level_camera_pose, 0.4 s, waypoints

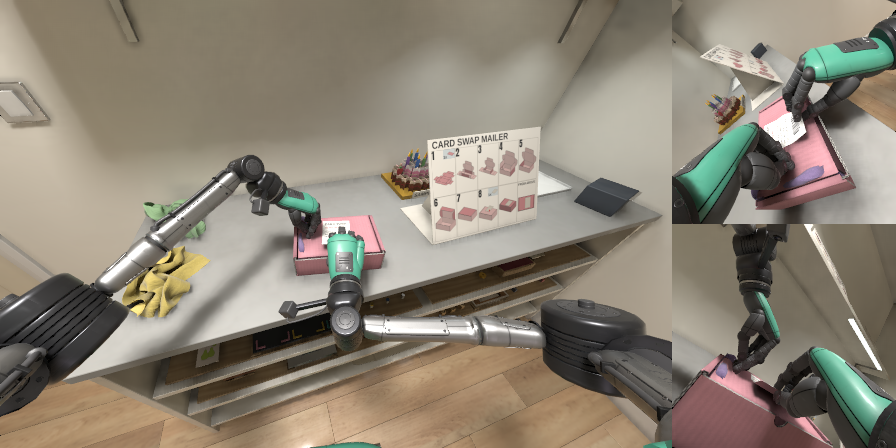R 8 397 386, 0 57 82, -1 -82 57, 0, tips 16 41 124, 22 51 125, 4 53 125, -13 47 121, -27 51 109. L -69 409 431, 3 100 1, -96 3 -29, 0, tips 14 -55 119, 22 -47 124, 4 -49 124, -13 -51 121, -28 -53 109. Base. Head -6 33. Camera 492, 1 66 75, 100 -1 0
R502599346500557582499418557000t500500500i500500500m500500500r500500500l500500500 L483602358503600501404503471000t500500500i500500500m500500500r500500500l500500500 B500500500 E500500

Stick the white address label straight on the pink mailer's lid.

R503591349499557582498418557000t500511496i499493497m500498499l500499500 L483603358503600501404503472000t506476484i497519490m501510494 E501500
